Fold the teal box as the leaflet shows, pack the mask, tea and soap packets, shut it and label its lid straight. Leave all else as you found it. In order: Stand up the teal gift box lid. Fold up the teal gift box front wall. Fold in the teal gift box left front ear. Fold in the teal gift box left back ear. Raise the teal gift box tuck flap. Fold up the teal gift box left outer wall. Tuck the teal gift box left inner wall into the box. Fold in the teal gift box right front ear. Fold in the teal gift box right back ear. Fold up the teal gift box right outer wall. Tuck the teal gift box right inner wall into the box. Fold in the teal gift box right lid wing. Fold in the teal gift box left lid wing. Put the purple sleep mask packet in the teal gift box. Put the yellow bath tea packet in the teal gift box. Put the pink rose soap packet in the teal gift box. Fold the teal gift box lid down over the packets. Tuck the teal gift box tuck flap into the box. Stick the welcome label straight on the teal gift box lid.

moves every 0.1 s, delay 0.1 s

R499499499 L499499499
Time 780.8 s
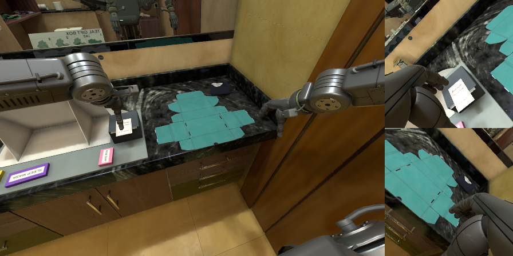C545 R562592346500600500468500595081t513490603i518589604m503590605r489590602l476588586e603506271 L445583345500600500532500405081t513510603i518411604m503410605r489410602l476412586e400527268 E482544

R499497499 L499497499
R500491499e500492501 L499491498e500492501
R500482498e500483501 L500482498e500483501
R500472498e499475500 L500473498e500475500
R499468498e498471499 L500469498e501473500
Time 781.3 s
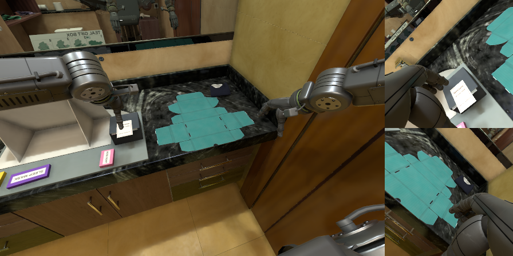C545 R562591345500600500468500595081t513490603i518589604m503590605r489590602l476588586e603506271 L445583345500600500532500405081t513510603i518411604m503410605r489410602l476412586e400528268 E482544

R499468498e498472499 L499469499e500473500
R499472499e499474501 L499472499e500475500
R500474499e500475502 L499474499e500476501
R500474499e500475502 L499474499e500475501
R500474498e500474502 L499474498e500474501
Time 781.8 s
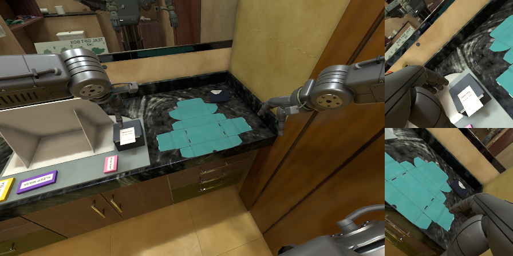C545 R562590346500600500468500595081t513490603i518589604m503590605r489590602l476588586e603506271 L445581345500600500532500405081t513510603i518411604m503410605r489410602l476412586e400527268 E482544

R499478498e502477504 L500478498e500475501
R499486498e502485505 L500486498e500483502
hold
hold
L499499499
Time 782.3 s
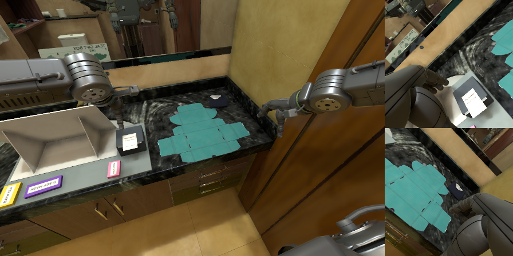C545 R562592346500600500468500595081t513490603i518589604m503590605r489590602l476588586e603506272 L445583345500600500532500405081t513510603i518411604m503410605r489410602l476412586e400527269 E482544

hold
hold
L500499498
L503502499500502500500
L509507499500505501500e501510506
L517514500500509502500e501520510
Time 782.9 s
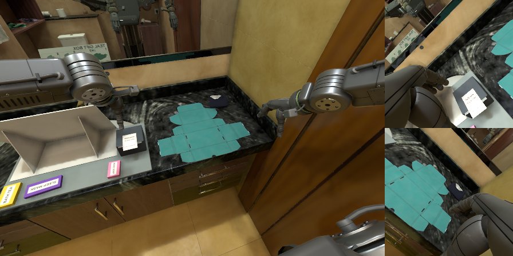C545 R562592345500600500468500595081t513490603i518589604m503590605r489590602l476588586e603506271 L445583345500600500531500405081t513510603i518411604m503410605r489410602l476412586e400527269 E482544

L526521500501513502500e502531515
L535526499502517502500e503541517
L542530498504521501500e506551519
L547531497505522500500e508561518
L550530496507522499500e510571514
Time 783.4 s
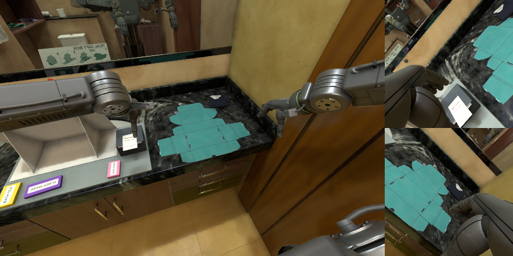C545 R562592345500600500468500595081t513490603i518589604m503590605r489590602l476588586e603505271 L457592345497600501512502401081t513510603i518411604m503410605r489410602l476412586e401540274 E482544

L548528495509520497500e511578508
L543524495511517496500e515585501
L535521495512512495500e518588492
L523519496513506494500e521589483
L509519497512500494500e523586474
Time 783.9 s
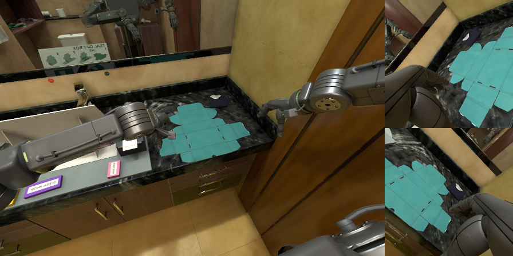C545 R562592345500600500468500595081t513490603i518589604m503590605r489590602l476588586e603505271 L477604345502599514484514402081t513510603i518411604m503410605r489410602l476412586e406572278 E482544

L495520497511495496500e525581466
L481523496508491498500e527574460
L470527494505487500500e528565456
L462531491502485502500e527556454
L460533487500484503500e525546455
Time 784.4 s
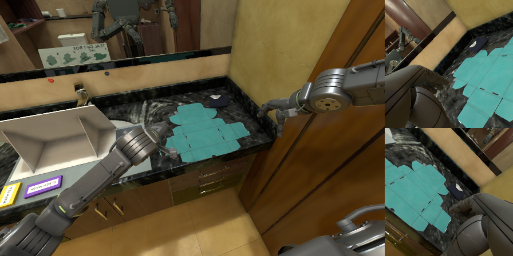C545 R562592345500600500468500595081t513490603i518589604m503590605r489590602l476588586e602505271 L475613344506596528491528405081t513510603i518411604m503410605r489410602l476412586e416606264 E482544

L460532485499485504500e522536459
L465528484498487505500e518527466
L472522486497490504500e514519474
L481515490498493503500e510511484
L490508494
